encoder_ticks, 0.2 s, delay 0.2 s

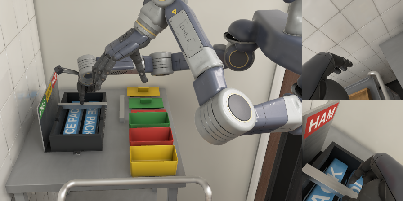R joints 28 75 -65 47 20 -101 105, 644 -403 96, 13 -7 -99, -10 -99 6, 14, tips 15 26 124, 16 66 126, 7 45 63, -10 43 56, -22 42 51. L joints 14 107 -53 75 63 -110 52, 535 50 389, 0 0 -100, -100 0 0, 96, tips 15 12 123, 21 -106 124, 4 -106 125, -13 -107 122, -28 -104 102. Torso joints 574. Base. Camera 623 802 754, -19 -85 -49, -98 20 2
2368,2901,1308,2585,2280,894,3242,14,15,26,124,16,66,126,7,45,63,-10,43,56,-22,42,51,2203,3270,1440,2900,2766,793,2635,96,15,12,123,21,-106,124,4,-106,125,-13,-107,122,-28,-104,102,574,0,0,2048

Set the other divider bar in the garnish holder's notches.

2463,2912,1304,2735,2321,885,3072,16,15,26,124,15,68,126,6,44,73,-10,40,63,-21,40,56,2203,3270,1440,2900,2766,793,2635,96,15,12,123,21,-106,124,4,-106,125,-13,-107,122,-28,-104,102,574,0,0,2048
